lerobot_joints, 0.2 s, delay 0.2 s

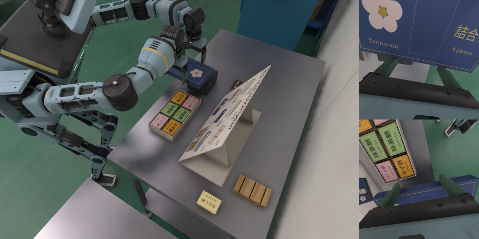R joints 126 3 -82 67 -88 99 7, 564 19 969, 0 0 -100, -84 55 0, 100. L joints 129 17 -88 57 93 -98 -83, 648 149 972, 1 2 -100, -84 55 0, 100. Torso joints 358. Base. Camera 623 -759 1677, -3 60 -80, 100 4 0
{"right_j1.pos": 126.2, "right_j2.pos": 3.1, "right_j3.pos": -82.5, "right_j4.pos": 66.6, "right_j5.pos": -88.0, "right_j6.pos": 99.2, "right_j7.pos": 7.1, "right_grip.pos": 91, "left_j1.pos": 128.7, "left_j2.pos": 16.8, "left_j3.pos": -88.2, "left_j4.pos": 57.2, "left_j5.pos": 92.8, "left_j6.pos": -98.1, "left_j7.pos": -82.5, "left_grip.pos": 91, "t1.pos": 358.0, "forward.pos": 0.0, "left.pos": 0.0, "turn_left.pos": 0.0}

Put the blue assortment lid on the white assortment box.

{"right_j1.pos": 126.2, "right_j2.pos": 3.0, "right_j3.pos": -82.3, "right_j4.pos": 66.4, "right_j5.pos": -88.1, "right_j6.pos": 98.7, "right_j7.pos": 7.2, "right_grip.pos": 91, "left_j1.pos": 128.6, "left_j2.pos": 16.6, "left_j3.pos": -88.0, "left_j4.pos": 57.6, "left_j5.pos": 93.3, "left_j6.pos": -98.2, "left_j7.pos": -82.4, "left_grip.pos": 91, "t1.pos": 358.0, "forward.pos": 0.4, "left.pos": 0.1, "turn_left.pos": 0.0}
